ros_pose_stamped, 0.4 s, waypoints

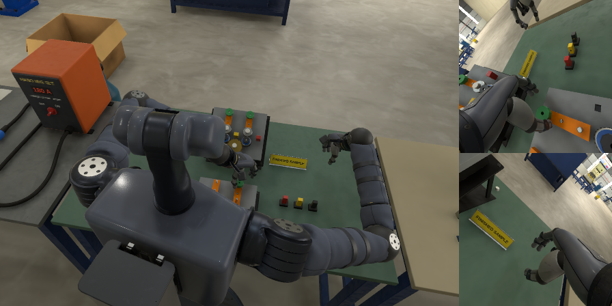R 619 -323 134, 0 0 -100, 94 34 0, 48, tips 15 15 124, 24 78 126, 6 78 125, -10 40 65, -21 39 59. L 416 -47 95, 0 -1 -100, -83 55 0, 66, tips 23 -3 125, 24 -84 126, 6 -84 125, -10 -40 66, -22 -39 59. Base. Camera -210 -192 938, 64 21 -74, 35 -93 4
right_pose: {position: {x: 0.6191, y: -0.3228, z: 0.1336}, orientation: {x: 0.573, y: 0.819, z: 0.002, w: 0.001}}
right_gripper: {position: 0.0480}
right_thumb: {thumb_x: 0.0153, thumb_y: 0.0154, thumb_z: 0.1243}
right_index: {index_x: 0.0242, index_y: 0.0784, index_z: 0.1257}
right_middle: {middle_x: 0.0064, middle_y: 0.0784, middle_z: 0.1251}
right_ring: {ring_x: -0.0098, ring_y: 0.0397, ring_z: 0.0655}
right_little: {little_x: -0.0214, little_y: 0.0393, little_z: 0.0594}
left_pose: {position: {x: 0.4165, y: -0.0468, z: 0.0946}, orientation: {x: 0.473, y: -0.881, z: 0.002, w: 0.001}}
left_gripper: {position: 0.0657}
left_thumb: {thumb_x: 0.0227, thumb_y: -0.0034, thumb_z: 0.1245}
left_index: {index_x: 0.0237, index_y: -0.0840, index_z: 0.1259}
left_middle: {middle_x: 0.0064, middle_y: -0.0843, middle_z: 0.1255}
left_ring: {ring_x: -0.0098, ring_y: -0.0401, ring_z: 0.0657}
left_little: {little_x: -0.0216, little_y: -0.0395, little_z: 0.0591}
base: {forward: 0.0000, left: 0.0000, turn_left: 0.000}

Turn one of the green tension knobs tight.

right_pose: {position: {x: 0.6203, y: -0.3229, z: 0.1327}, orientation: {x: 0.573, y: 0.819, z: 0.002, w: 0.001}}
right_gripper: {position: 0.0484}
right_thumb: {thumb_x: 0.0154, thumb_y: 0.0147, thumb_z: 0.1243}
right_index: {index_x: 0.0234, index_y: 0.0788, index_z: 0.1248}
right_middle: {middle_x: 0.0064, middle_y: 0.0785, middle_z: 0.1250}
right_ring: {ring_x: -0.0099, ring_y: 0.0399, ring_z: 0.0651}
right_little: {little_x: -0.0213, little_y: 0.0392, little_z: 0.0591}
left_pose: {position: {x: 0.4421, y: -0.0670, z: 0.0935}, orientation: {x: 0.473, y: -0.881, z: 0.001, w: 0.000}}
left_gripper: {position: 0.0595}
left_thumb: {thumb_x: 0.0117, thumb_y: -0.0104, thumb_z: 0.1239}
left_index: {index_x: 0.0236, index_y: -0.0842, index_z: 0.1259}
left_middle: {middle_x: 0.0066, middle_y: -0.0838, middle_z: 0.1255}
left_ring: {ring_x: -0.0099, ring_y: -0.0401, ring_z: 0.0657}
left_little: {little_x: -0.0214, little_y: -0.0395, little_z: 0.0592}
base: {forward: 0.0000, left: 0.0000, turn_left: 0.001}
